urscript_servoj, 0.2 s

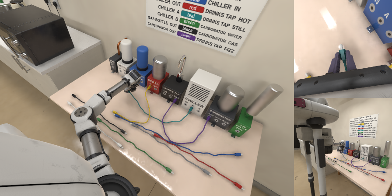R joints -71 83 91 74 -59 -80 -78, 785 430 72, 15 40 -90, 95 -31 2, 18. Torso joints 679. Base. Camera 267 -66 829, 54 35 -76, 57 -82 3
servoj([-1.2338, 1.4509, 1.5871, 1.2862, -1.0308, -1.4006, -1.3625])
rq_move(214)
set_torso([0.679])
set_base([0.000, 0.000, 0.0000])

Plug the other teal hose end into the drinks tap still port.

servoj([-1.2579, 1.4940, 1.5587, 1.4194, -1.0772, -1.4080, -1.2517])
rq_move(255)
